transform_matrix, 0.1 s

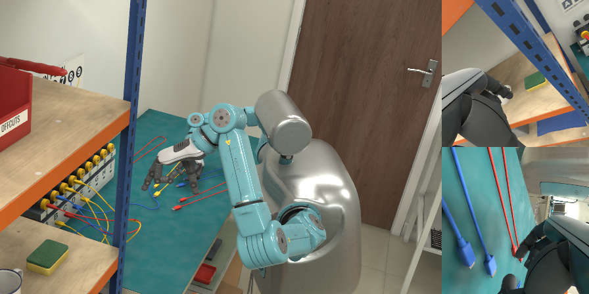R 381 -411 816, 56 39 -73, -57 82 0, 16, tips 17 25 107, 17 69 108, 6 44 74. L 475 299 1210, 0 0 -100, -100 0 0, 72, tips 15 12 123, 16 -105 124, 6 -44 74. Base. Camera 565 1471 1938, -14 -88 -46, -99 9 14
right matrix: -0.599 -0.571 0.561 0.381 -0.416 0.821 0.391 -0.411 -0.684 0.001 -0.730 0.816; gripper: 0.016; thumb: 0.017 0.025 0.107; index: 0.017 0.069 0.108; middle: 0.006 0.044 0.074
left matrix: 0.000 -1.000 0.002 0.475 -1.000 0.000 -0.001 0.299 0.001 -0.002 -1.000 1.210; gripper: 0.072; thumb: 0.015 0.012 0.123; index: 0.016 -0.105 0.124; middle: 0.006 -0.044 0.074
base: 0.000 0.000 0.000

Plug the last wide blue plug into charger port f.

right matrix: -0.600 -0.571 0.561 0.382 -0.416 0.821 0.391 -0.411 -0.683 0.001 -0.730 0.799; middle: 0.006 0.043 0.073
left index: 0.016 -0.106 0.124
